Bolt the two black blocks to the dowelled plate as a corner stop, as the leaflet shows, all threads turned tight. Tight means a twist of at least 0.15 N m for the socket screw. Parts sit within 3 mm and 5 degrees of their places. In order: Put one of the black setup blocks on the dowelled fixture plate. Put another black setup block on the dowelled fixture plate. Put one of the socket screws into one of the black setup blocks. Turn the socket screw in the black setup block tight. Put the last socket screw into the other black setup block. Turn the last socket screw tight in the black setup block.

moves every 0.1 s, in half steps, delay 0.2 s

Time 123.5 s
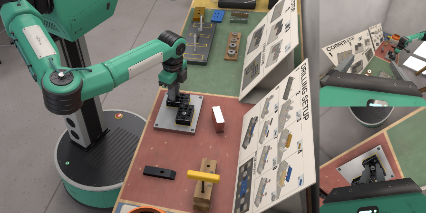C544 R503712476499600502536499593019e432645419 L562639580512533407401498486110e507696659

R496498502498396499500
R497498500498434499500
R497498500500474500500
hold
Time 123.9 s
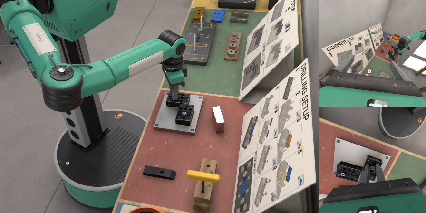C544 R503712477499600501460499592019e433643419 L562639580512533407401498486110e507696659

R498498499500500500481
hold
hold
hold
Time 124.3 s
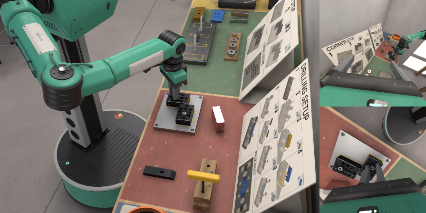C544 R503712477499600502456498590012e433643419 L562639580512534407401498486110e507696659

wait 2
R497498500500548500500
R497498500500594500500
R497498500500612500500
R499498502500612500500
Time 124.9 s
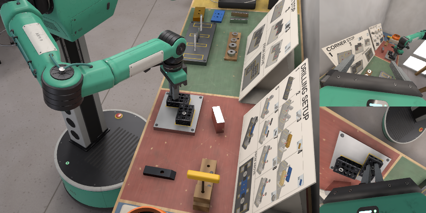C544 R503712476499600501478498597012e432644419 L562639580512534407401498486110e507696659

R500498500500612500500
R500498500500614500500
R500498500501614498500
R500498500501612498500
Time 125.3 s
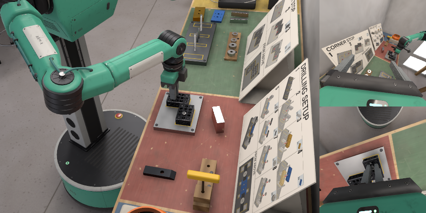C544 R503712476498600501556500583012e432647419 L562639580512534407401498486110e507696659

R501498498500612500500
R501498498500614500500
R501498498500614500500
R502498497500614497500
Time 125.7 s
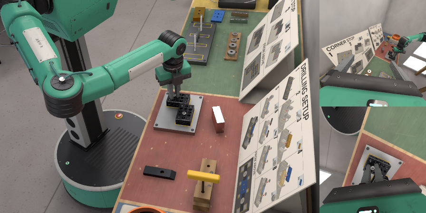C544 R502712476498600501599502514012e431651420 L562639580512533407401498486110e507696659

R502498497500614497500e498514503
R501498496498614499500
R501498496498614499500
R501498496500614500500
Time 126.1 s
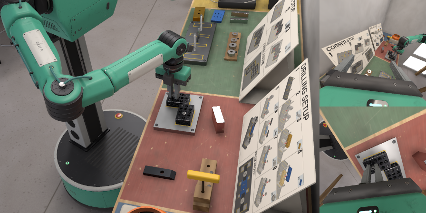C544 R502712476498600502577503436012e431655421 L562639580512533407401498486110e507695659

R501498496498614499500
R501498496498614499500
R499498494498614499500
R499498494498614499500e495518504
